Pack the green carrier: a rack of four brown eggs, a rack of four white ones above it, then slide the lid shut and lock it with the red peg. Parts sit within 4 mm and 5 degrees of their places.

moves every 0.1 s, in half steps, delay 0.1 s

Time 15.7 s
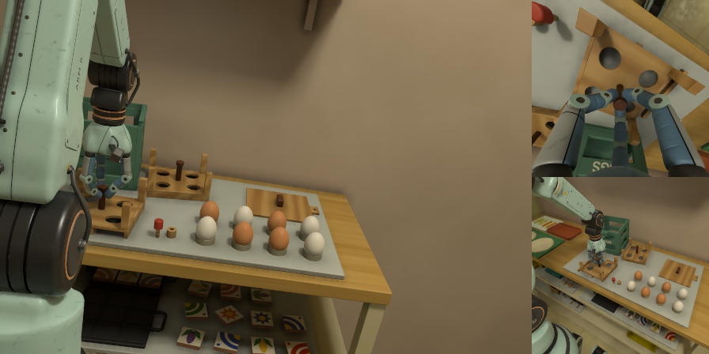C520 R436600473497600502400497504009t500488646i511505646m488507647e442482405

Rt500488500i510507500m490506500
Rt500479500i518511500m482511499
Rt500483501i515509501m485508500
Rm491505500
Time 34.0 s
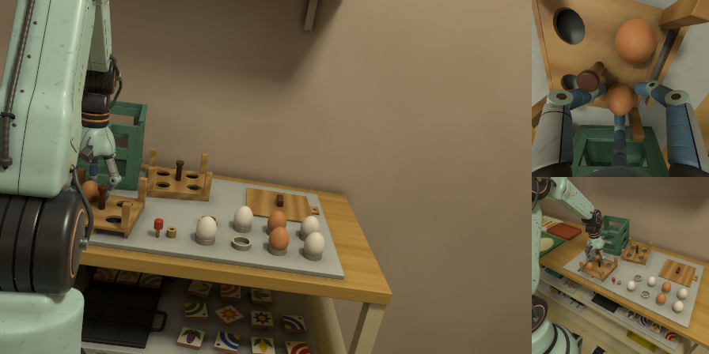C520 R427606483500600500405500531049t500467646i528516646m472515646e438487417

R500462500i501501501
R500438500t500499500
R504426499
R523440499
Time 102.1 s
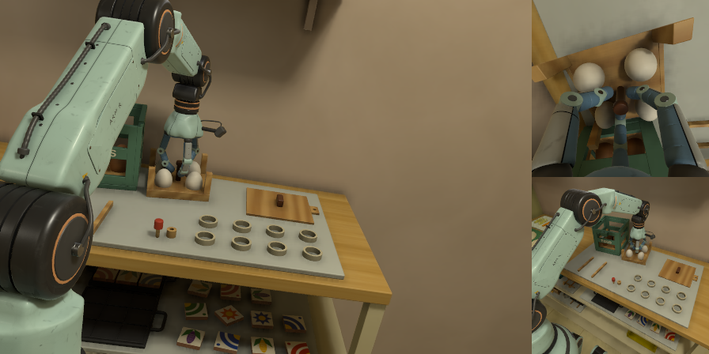C520 R466603528500600501444500417023t500479646i517510646m483510646e454514446

Ri496498500m504498500
Ri496498500m504498500
Rt500504500i496498500m504498500
Ri496498500m504498500
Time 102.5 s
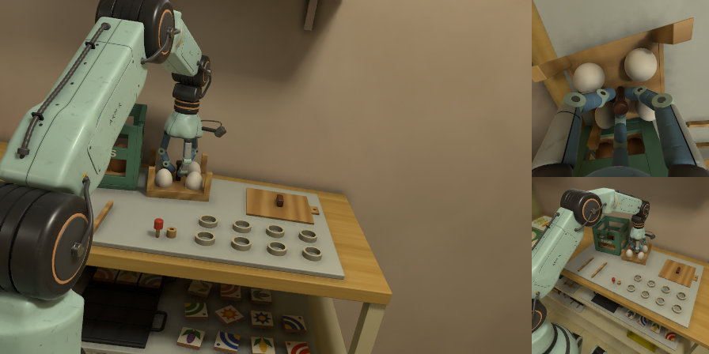C520 R466603528500600501444500417015t500484646i513508647m487508647e454514446

Rt500504501i496497500m504497500
Rt500504501i500500499m501500500
Rt500502499i495497498m504498498
Rt500508495i487493493m512493493
Rt500513491i480488487m519488487
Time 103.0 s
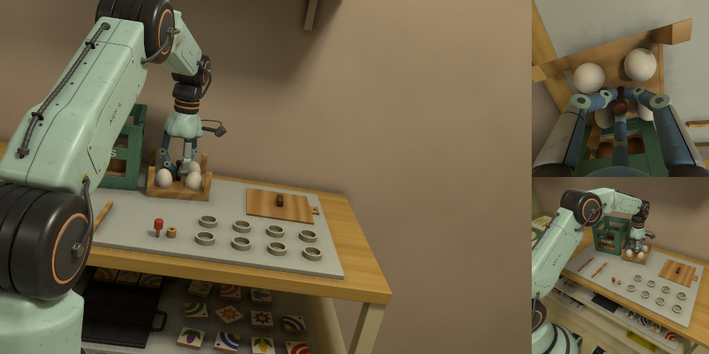C520 R466602528500600501444500417010t500487647i512507647m489507647e454514446

R500494500t500514491i480488486m520488486
R500482500t500514492i481489487
R500464497500504500500m519490487
R501444492500510500500
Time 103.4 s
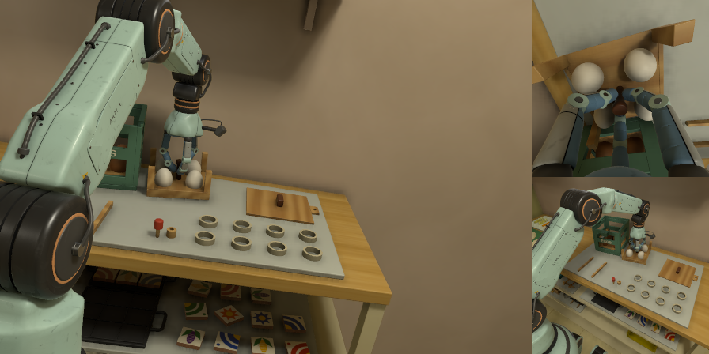C520 R466601528500600500443500418008t500487645i510506646m490505646e453512445

R503432485500518500500
R505432475500528500500
R505436466500534500500
R505444459499536498500
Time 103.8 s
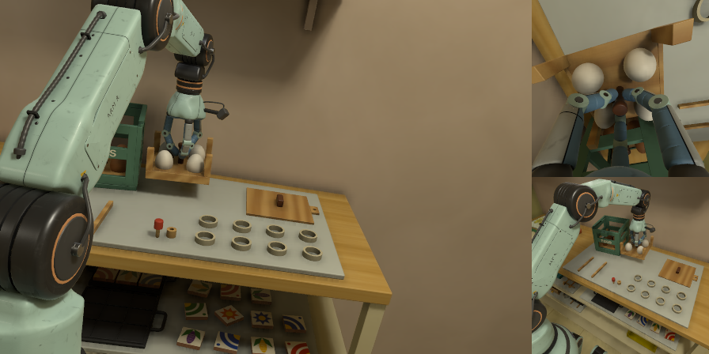C520 R467587524500600501431501428008t500487645i510506646m490506646e453505439

R505448454499538498500
R505454448500536500500
R506456445498536501500
R506458445497536500500
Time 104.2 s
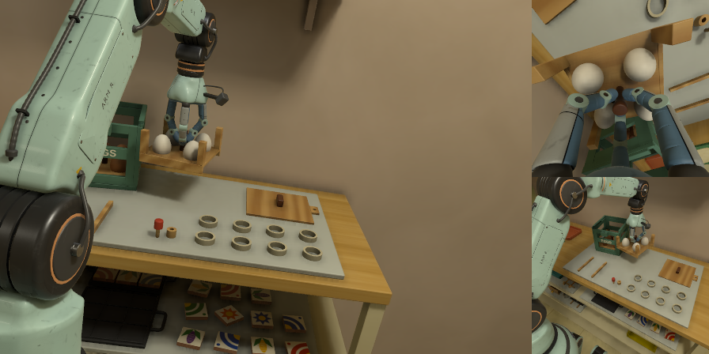C520 R468577515501600501415501447008t500487645i510506646m490506646e452497431

R503456445499538498500
R497456444499538498500
R487460448497536500500
R475462450497536500500
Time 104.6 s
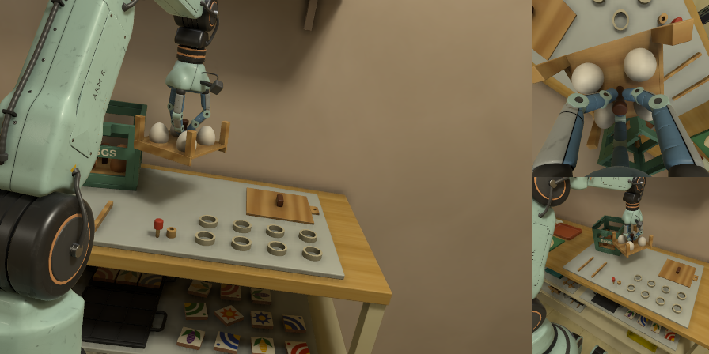C520 R468567502501600500403501477008t500487645i510506646m490506646e450487417

R462468456499534498500
R452472462500536500500
R444480472500536500500
R439486478497536500500
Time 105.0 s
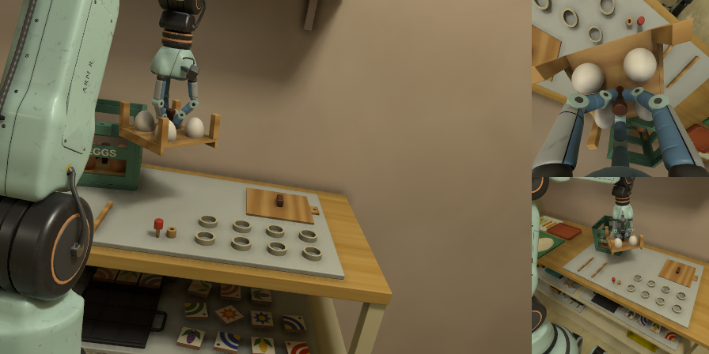C520 R461562493501600499400501500008t500487645i510506646m490506646e447483409

R436492484497536500500
R433494486498536501500
R430494489498538501500
R431494493500538500500
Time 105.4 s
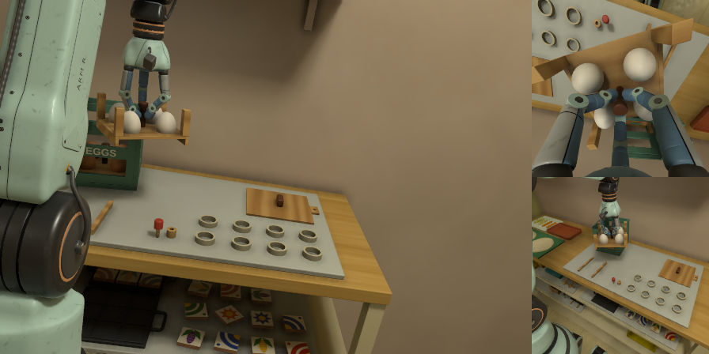C520 R447560489501600498404502527008t500487645i510506646m490506646e444481405

R433496499500536500500
R436498508498534501500
R443498517498528501500
R462500520
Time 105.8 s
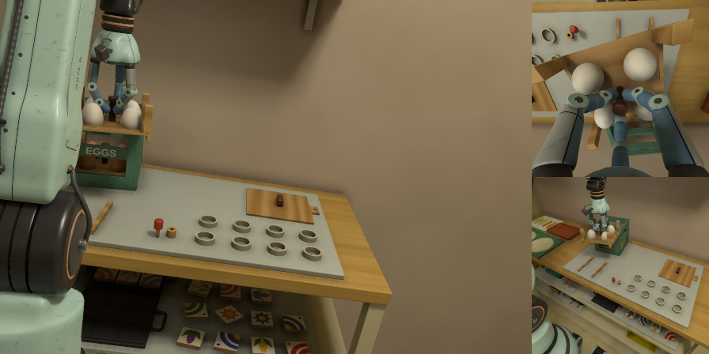C520 R431559489501600497416502555008t500487645i510506646m490506646e441482407

R479500513
R491498505
R498498501
hold
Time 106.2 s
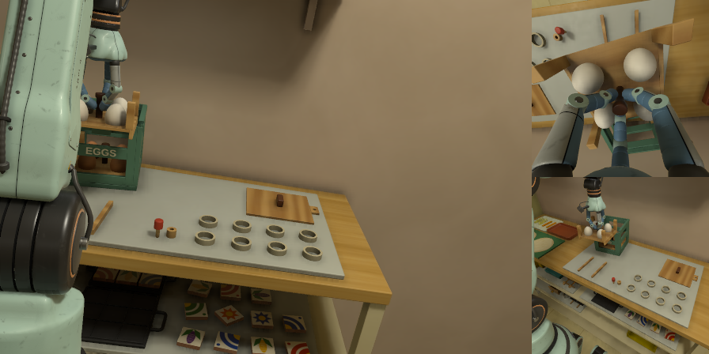C520 R426559492500600496418502557008t500487645i510506646m490506646e440483409

hold
R500498503
R498498507
R498500510503500500500
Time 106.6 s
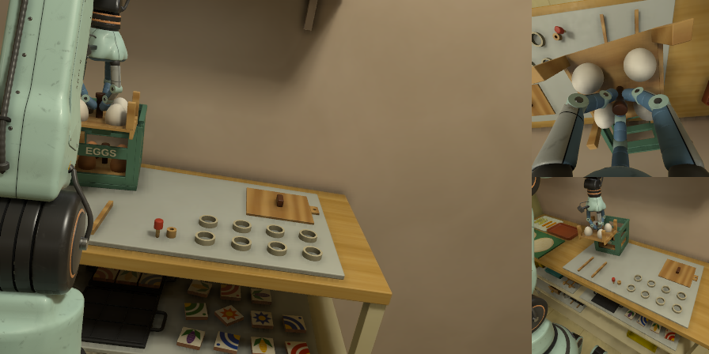C520 R427560492500600496418502557008t500487645i510506646m490506646e440483409

R498500510
R498500510
R498498510
R498498510
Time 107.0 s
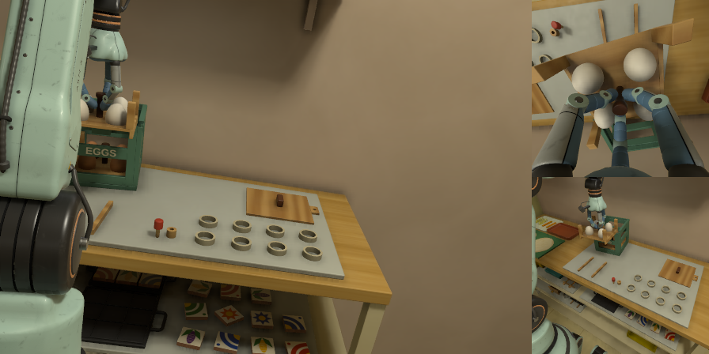C520 R426560494500600498418501557008t500487645i510506646m490506646e440484411

R498498510
hold
R500498503
hold
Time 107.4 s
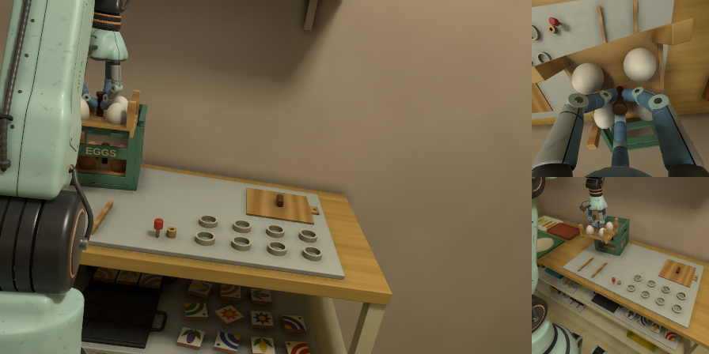C520 R426560496500600497418501557008t500487645i510506646m490506646e439485413

hold
R498500513
R495502531
R491504557499500498500
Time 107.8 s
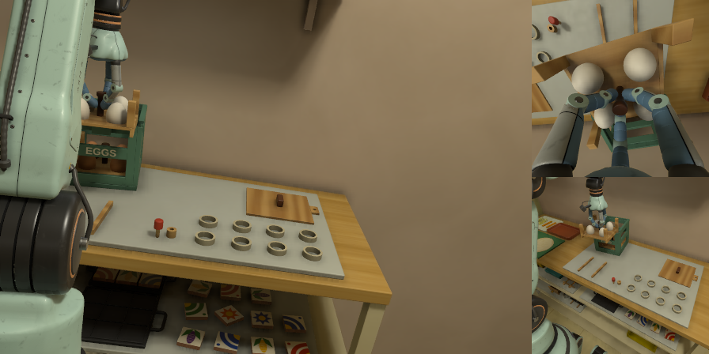C520 R425560498500600498418501557008t500487645i510506646m490506646e439487416

R487504580
R484506595
R484506595
R486504588
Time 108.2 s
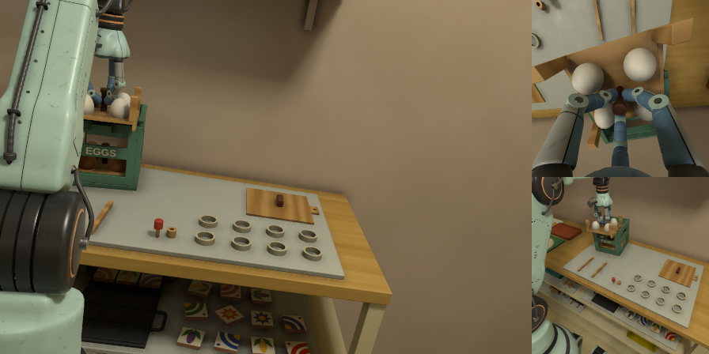C520 R423561514501600497418503557008t500487645i510506646m490506646e436496430

R487502577
R490500553
R494500529
R498502510504500502500
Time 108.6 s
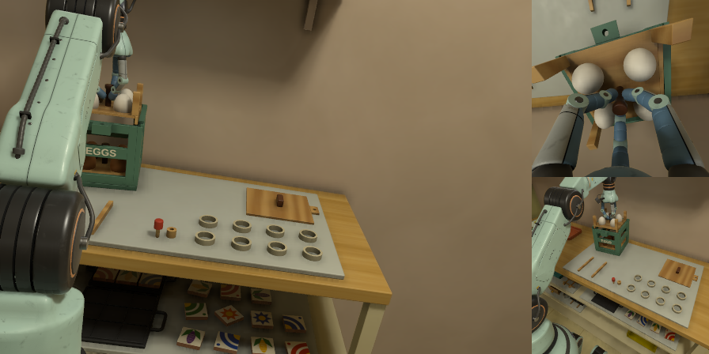C520 R420563530501600496418503557008t500487645i510506646m490506646e433516448

R500510500507500502500
R502514496508500501500
R500516494506500500500
R500526497
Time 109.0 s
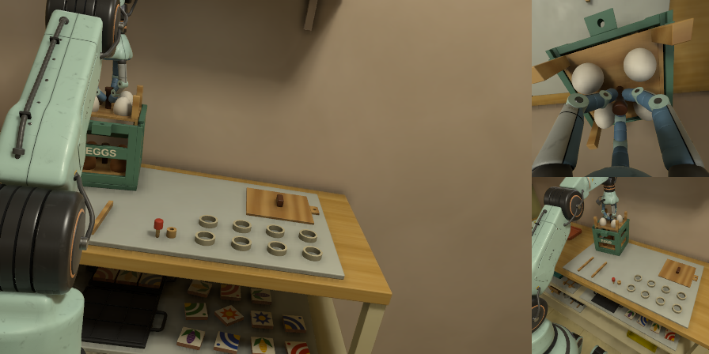C520 R420566531500600501418500557008t500487645i510506646m490506646e434512445

R502538499503500500500
R502552499
R500560497
R500548500
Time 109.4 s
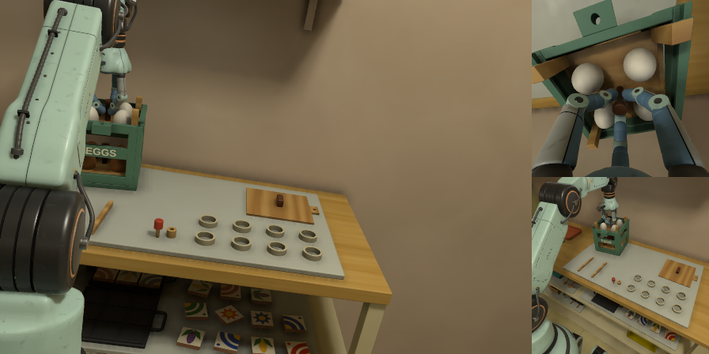C520 R420576530500600502418499557008t500487645i510506646m490506646e434510443

R500528500
R500510500
hold
hold
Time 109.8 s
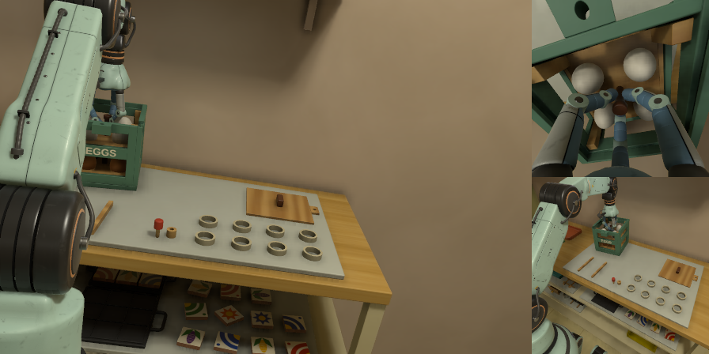C520 R420581530500600502418499557008t500487645i510506646m490506646e434511443

R500500500t500507496i490495494m510494494
Rt500499500i499500500m501500500
Rt500498500i502501500m498501500
Rt500496500i503502500m497502500
Rt500495500i506503500m494503500
Rt500495501i506503500m494503500
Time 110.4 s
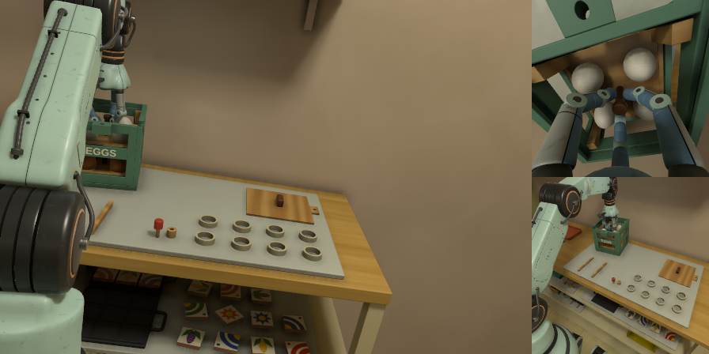C520 R420581530500600502418499557013t500484646i512507646m488507646e434510443

Rt500498501i504502500m496503500
hold
R500494500
R499482498
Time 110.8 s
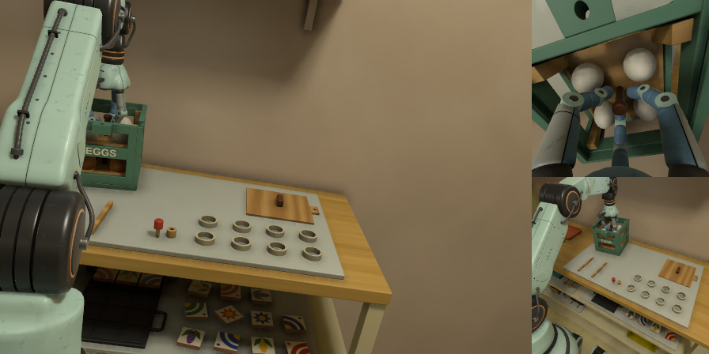C520 R420581530500600502418499557023t500480647i517510646m483510646e434511443

R499470498t500499500
R502462499497500500500
R502454496497502500500
R502446490
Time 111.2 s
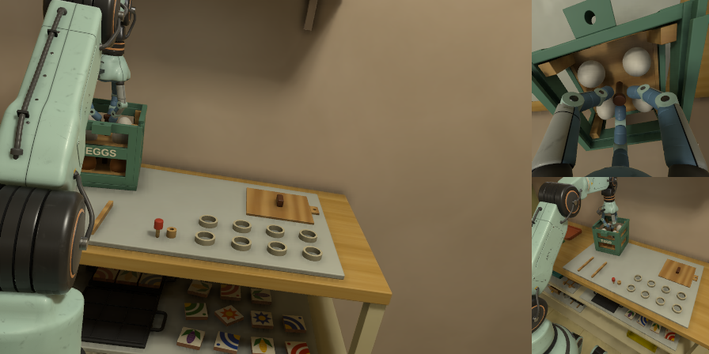C520 R420574530500600501418499558024t500480647i517510646m483510646e434510443

R503448482
R505470472
R505490475497500500500
R502498487
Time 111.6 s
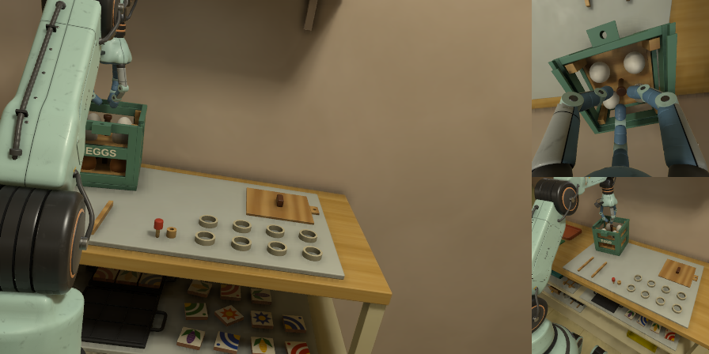C520 R421566525500600501419499558024t500480647i517510646m483510646e435505439

hold
hold
hold
R518500500500498500500t500496500i503502500m497502500
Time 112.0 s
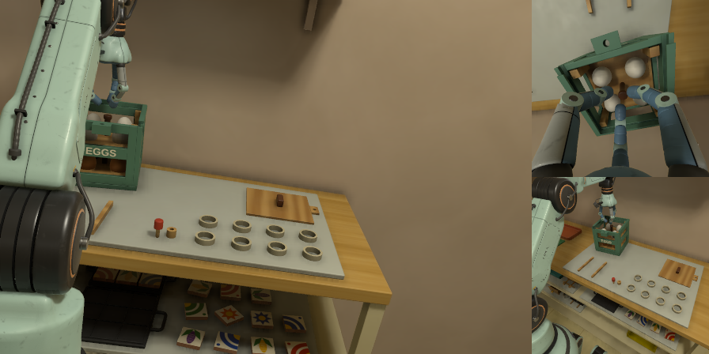C520 R421566525500600500419500558024t500480647i517510646m483510646e435505439

R543500500500496500500
R574500500500490500500
R599498499500486500500
R612498499500482500500
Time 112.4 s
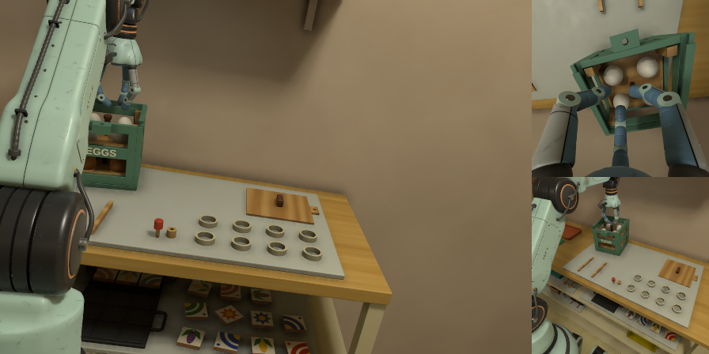C520 R430566525500600500416500555030t500476647i520511646m480512646e438504438

R614500497500482500500
R612502499502482499500
R615502499502482499500
R612508499499482498500
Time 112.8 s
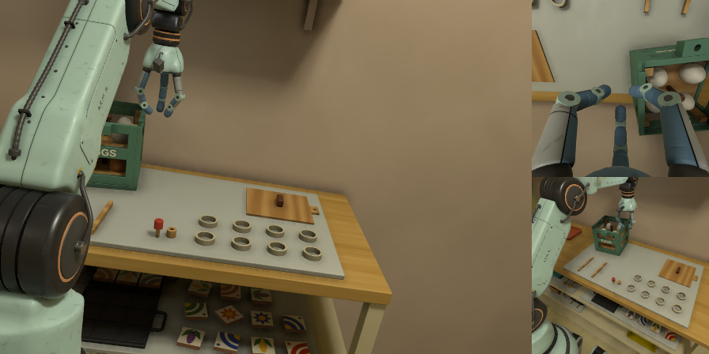C520 R457566525500600501409499542031t500476647i520511646m480512646e450503438

R611518500499482498500
R608530500502482499500
R604538498502484499500
R599546499500484500500
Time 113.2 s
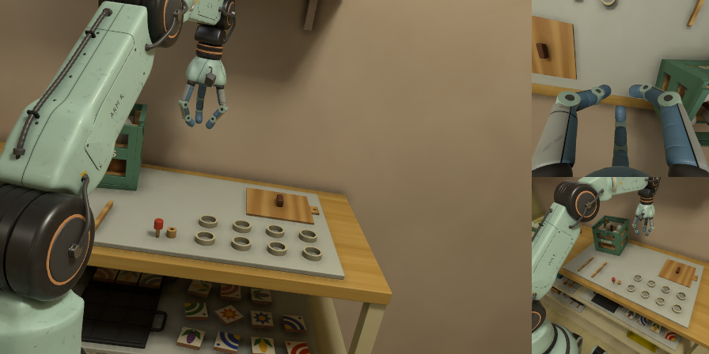C520 R479569524500600500405499530031t500476647i520511646m480512646e458507440

R598556500499482498500
R597560499500482497500
R597562499502482499500
R597560499502482499500
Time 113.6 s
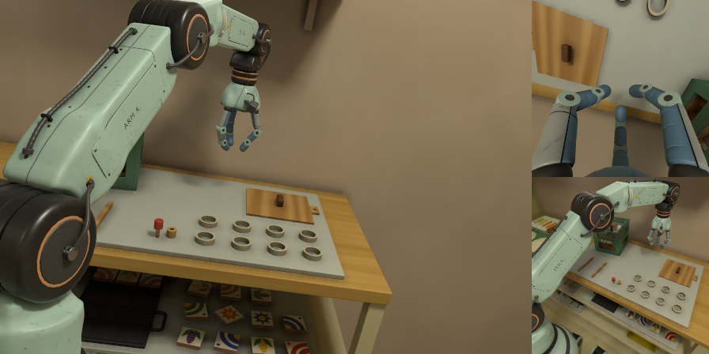C520 R503583524500600500401500516031t500476647i520511646m480512646e471517444

R595560500500482500500
R591558501500484500500
R587560499502484499500
R564550498502488499500
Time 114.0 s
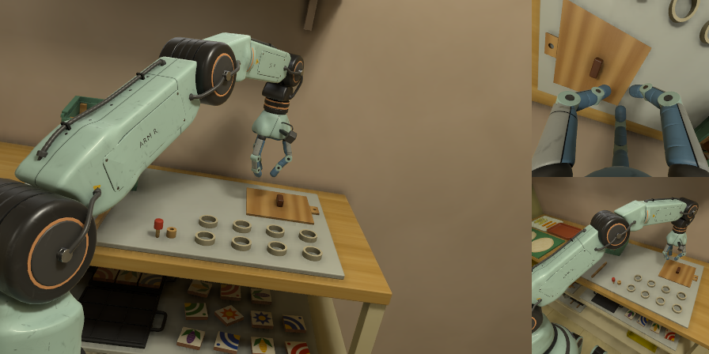C520 R524596524499600500400499503031t500476647i520511646m480512646e484533448

R538536499
R518518500
hold
hold
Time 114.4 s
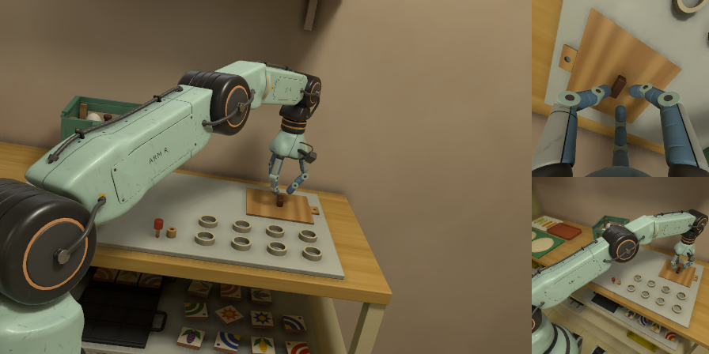C520 R531602524499600501400499499031t500476647i520511646m480512646e487538449

R498500501
hold
R500502500
R500510500
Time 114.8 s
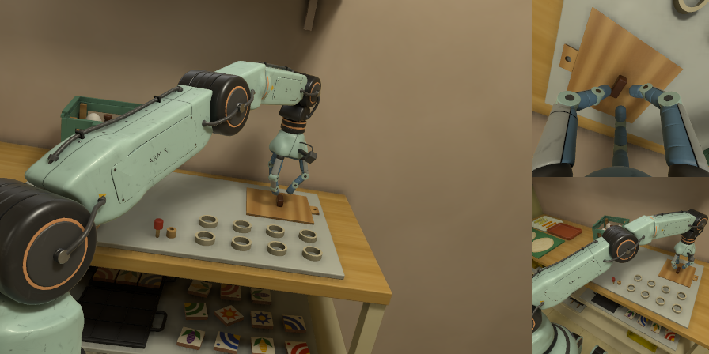C520 R531602524500600501400500499031t500476647i520511646m480512646e487538449

R498518501500498500500
R498526501
R500528500
R500524500
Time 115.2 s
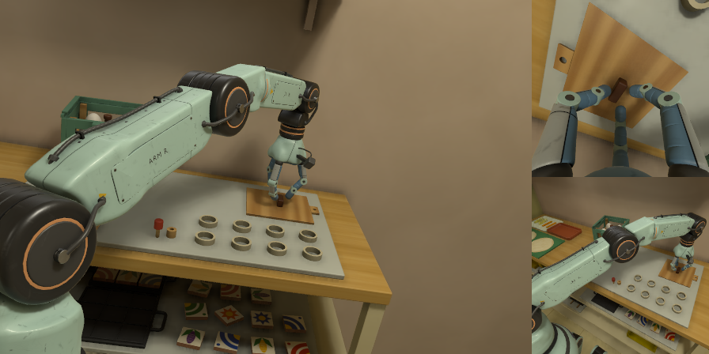C520 R531608524500600501400500498031t500476647i520511646m480512646e487539449

R500516500
R500508500
hold
R500500500
